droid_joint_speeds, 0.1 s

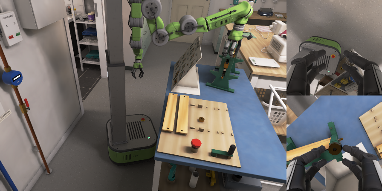R joints 14 21 81 12 119 149 -107, 579 -319 1114, 0 0 -100, -85 -53 0, 39, tips 18 -28 147, 18 27 147, -18 27 147, -18 -27 147. L joints 74 -5 -3 69 155 87 -88, 135 388 604, -6 -20 -98, 98 19 -10, 40, tips 18 28 147, 18 -27 147, -18 -27 147, -18 27 147. Torso joints 781. Base. Camera -225 -1327 1574, 20 80 -56, 97 -22 3

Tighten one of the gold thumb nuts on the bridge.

[0.06, -0.05, 0.09, -0.07, 0.02, 0.00, -2.21, 0.72, 0.000, 0.041, 0.000, 0.000, -0.029, -0.001, 0.000, -0.030, -0.002, 0.000, 0.026, -0.001, 0.00, 0.02, -0.01, -0.03, 0.01, -0.03, 0.01, 0.68, 0.000, 0.000, 0.000, 0.000, 0.000, 0.000, 0.000, 0.000, 0.000, 0.000, 0.000, 0.000, 0.006, 0.000, 0.000, 0.00]
